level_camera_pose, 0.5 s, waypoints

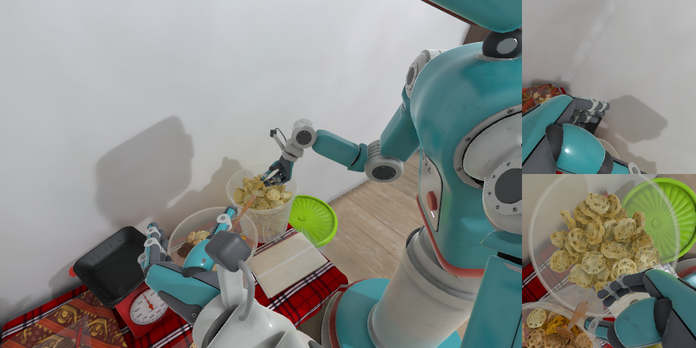R -7 434 518, -82 44 -37, 32 88 34, 18, tips 10 17 82, 15 45 83, 4 45 83, -6 27 44, -14 25 40. L -73 178 155, -4 5 100, 97 -25 5, 63, tips 10 8 81, 14 -69 82, 3 -70 83, -8 -70 80, -19 -69 68. Camera 677, -3 62 78, 100 4 0
R498608380418544463532588534018t500500500i500500500m500500500r500500500l500500500 L482545289496505600597475505063t500500500i500500500m500500500r500500500l500500500

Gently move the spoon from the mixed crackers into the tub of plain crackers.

R489619373417542464529589537018l501500500
